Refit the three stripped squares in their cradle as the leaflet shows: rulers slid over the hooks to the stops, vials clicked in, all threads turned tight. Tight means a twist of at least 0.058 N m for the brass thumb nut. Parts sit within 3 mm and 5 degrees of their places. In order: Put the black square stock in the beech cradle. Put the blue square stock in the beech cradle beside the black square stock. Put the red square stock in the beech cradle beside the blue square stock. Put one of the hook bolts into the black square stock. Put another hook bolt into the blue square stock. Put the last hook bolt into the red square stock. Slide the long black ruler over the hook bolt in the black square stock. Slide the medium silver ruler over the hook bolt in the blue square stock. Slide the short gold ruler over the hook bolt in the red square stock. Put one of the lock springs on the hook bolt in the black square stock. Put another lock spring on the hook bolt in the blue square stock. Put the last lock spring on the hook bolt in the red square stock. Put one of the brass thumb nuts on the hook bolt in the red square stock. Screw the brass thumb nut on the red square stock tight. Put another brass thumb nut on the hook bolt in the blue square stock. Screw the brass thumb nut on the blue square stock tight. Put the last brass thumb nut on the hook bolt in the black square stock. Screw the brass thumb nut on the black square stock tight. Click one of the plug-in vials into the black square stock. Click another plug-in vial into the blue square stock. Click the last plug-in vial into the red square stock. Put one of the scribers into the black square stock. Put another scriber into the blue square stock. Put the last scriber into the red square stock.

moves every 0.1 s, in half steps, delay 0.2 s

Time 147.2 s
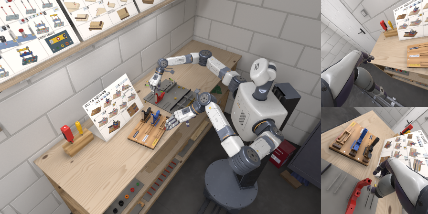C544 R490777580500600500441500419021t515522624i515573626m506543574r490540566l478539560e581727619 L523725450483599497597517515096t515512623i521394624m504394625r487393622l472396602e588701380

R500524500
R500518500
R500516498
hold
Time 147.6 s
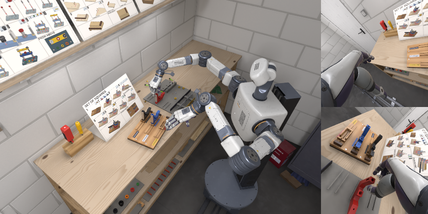C544 R490783580500600500442500419021t515522624i515573626m506543574r490540566l478539560e581729619 L523725451483599497597517515096t515512623i521394624m504394625r487393622l472396602e587701380

R500504500
hold
Rt500505500i500493500
hold
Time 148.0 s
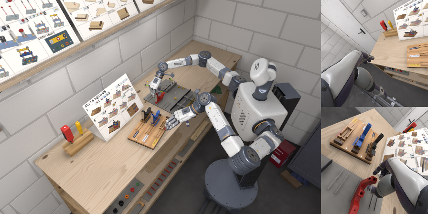C544 R490785580500600500442500419021t515522624i515573626m506543574r490540566l478539560e581729618 L523725450483599497597517515096t515512623i521394624m504394625r487393622l472396602e588701380

Rt500505500i500493499
Rt500504500i500493500
Rt500504500i500494500
Rt499504500i500494500
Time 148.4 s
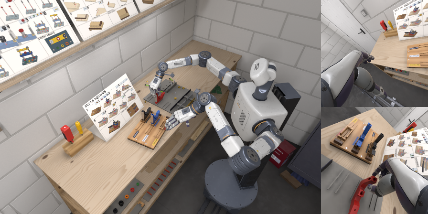C544 R490785580500600500442500419012t515527624i515565626m506543574r490540566l478539560e581729619 L523725450483599497597517515096t515512623i521394624m504394625r487393622l472396602e588701380

Rt500504500i501493500
Rt500505500i500498500
Rt500506498i501492497
Rt502521492i504478490m500500497r500500498l501501498
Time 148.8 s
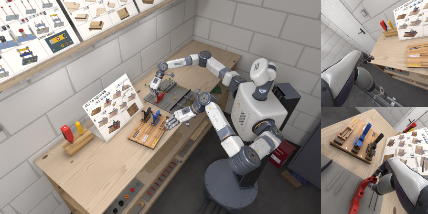C544 R490785580500600500442500419005t515531625i516559627m506543574r490540566l478539560e581729619 L523725450483599497597517515096t515512623i521394624m504394625r487393622l472396602e588701380

Rt504533485i507466482r500500497
Rt505537481i508464479m500500497r500500497l501501497
R500496500t505537481m500500497r500500497
R500488500m500500497r500500497l500500498
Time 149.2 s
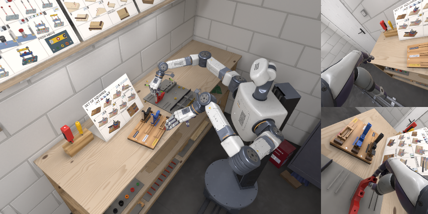C544 R490785580500600500442500419002t515533624i516557625m506544571r490540563l479540557e581730619 L523725450483599497597517515096t515512623i521394624m504394625r487393622l472396602e588701380

R500480500m500500497r500500497l500500498
R500476500i508464479m500500497r500500497l500500498
R500474498
R500472500m500500497r500501497l500501498
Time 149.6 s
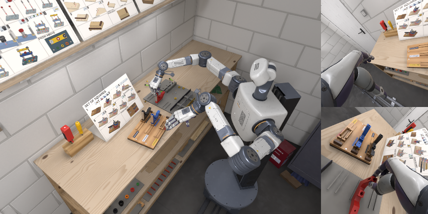C544 R490782580500600500442500419002t515533624i516557625m506544568r490540560l479540554e581729619 L523725450483599497597517515096t515512623i521394624m504394625r487393622l472396602e588701380

R500478500
Rm500500497l500501498
Rm500501498r499501499
hold
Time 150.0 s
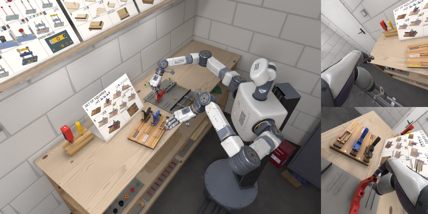C544 R490778580500600500442500419002t515533624i516557625m507544565r490541557l478541552e581728619 L523725450483599497597517515096t515512623i521394624m504394625r487393622l472396602e588701380

hold
R502476488500498500500t505536482m500500499r500502499l500501499
R506452471500496500500e495478495
R510436439500492500500
R513440411500488500500
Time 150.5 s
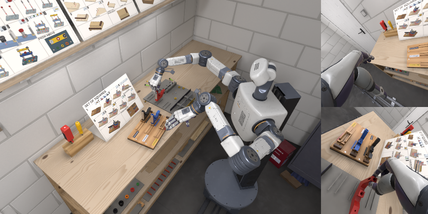C544 R491774578500600500443500418003t515533624i516557625m507545563r490543556l478542551e581727618 L523725451483599497597517515096t515512623i521394624m504394625r487393622l472396602e588701380

R515450391500486500500
R516462383500484500500
R519472381500484500500e468478474
R519478379498484500500e463480469
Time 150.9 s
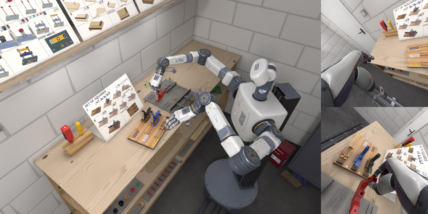C544 R493764559500600500450500413002t515533624i516557625m507545563r490543556l478542551e577723615 L523725450483599497597517515096t515512623i521394624m504394625r487393622l472396602e588701381

R519484377498484500500e458478462
R519488377498484500500e457480457
R517490379500484500500
R517494377500484500500
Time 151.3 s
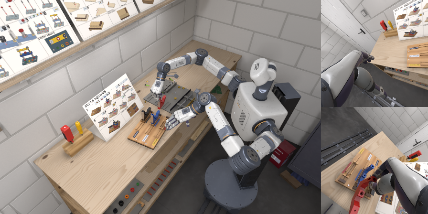C544 R497761535500600499460499408002t515533624i516557625m507545563r490543556l478542551e569718608 L523725450483599497597517515096t515512623i521394624m504394625r487393622l472396602e587701380

R518498375500484500500
R520500375498484500500e453484436
R519504377498484500500
R519508381498484500500
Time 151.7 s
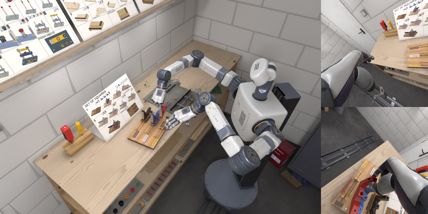C544 R500760511500600499470499405002t515533624i516557625m507545563r490543556l478542551e559716596 L523725451483599497597517515096t515512623i521394624m504394625r487393622l472396602e587700380

R515516387500484500500
R514520397500486502500e463500428
R511524423500490502500e474504446
R509524453498494500500e486506469
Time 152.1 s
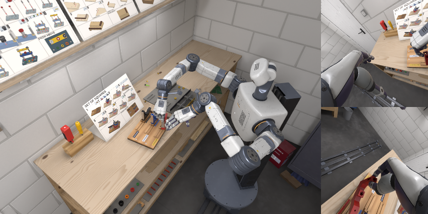C544 R504763489500600499480499402002t515533624i516557625m507545563r490543556l478542551e551715582 L523725450483599497597517515096t515512623i521394624m504394625r487393622l472396602e587700380

R504516480
R501508494
hold
hold
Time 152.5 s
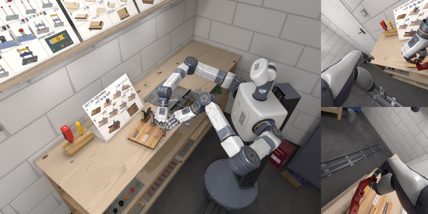C544 R505766483500600498483498401002t515533624i516557625m507545563r490543556l478542551e549716577 L523725450483599497597517515096t515512623i521394624m504394625r487393622l472396602e587701380

hold
B500500497
B500500487
R500498502 B500500472
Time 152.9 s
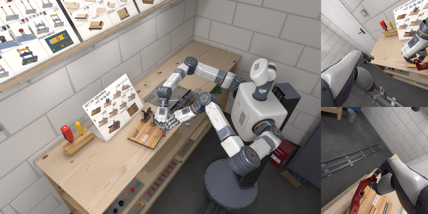C544 R505767483500600498483498401002t515533624i516557625m507545563r490543556l478542551e549716577 L523725451483599497597517515096t515512623i521394624m504394625r487393622l472396602e587701381

B499500457
B499500444
B500499434
B500499428
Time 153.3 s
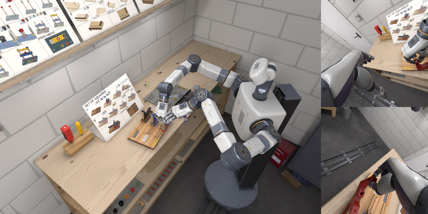C544 R504767500500600498472498404002t515533624i516557625m507545563r490543556l478542551e559716589 L519725466483599499598517504096t515512623i521394624m504394625r487393622l472396602e575701389

B500500424
R502498500502500500500 B500500426
R502498498 B500500430
B500500436
